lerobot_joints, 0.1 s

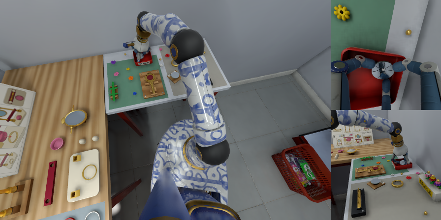R joints -28 49 10 63 5 49 26, 597 410 14, 17 35 -92, 98 5 20, 41, tips 0 -32 133, 19 13 132, -27 17 132. Torso joints 429. Camera -2 159 579, 39 5 -92, 13 -99 0
{"j1.pos": -27.7, "j2.pos": 49.2, "j3.pos": 10.4, "j4.pos": 63.0, "j5.pos": 4.8, "j6.pos": 48.8, "j7.pos": 25.7, "grip.pos": 29, "thumb_x.pos": 0.0, "thumb_y.pos": -32.0, "thumb_z.pos": 133.2, "index_x.pos": 18.5, "index_y.pos": 12.9, "index_z.pos": 131.8, "middle_x.pos": -26.9, "middle_y.pos": 16.6, "middle_z.pos": 132.1, "t1.pos": 428.9}

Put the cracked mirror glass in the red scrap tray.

{"j1.pos": -27.7, "j2.pos": 49.2, "j3.pos": 10.4, "j4.pos": 62.9, "j5.pos": 4.8, "j6.pos": 48.9, "j7.pos": 25.7, "grip.pos": 30, "thumb_x.pos": 0.0, "thumb_y.pos": -32.9, "thumb_z.pos": 134.2, "index_x.pos": 20.1, "index_y.pos": 13.4, "index_z.pos": 131.8, "middle_x.pos": -28.3, "middle_y.pos": 17.1, "middle_z.pos": 134.1, "t1.pos": 428.9}
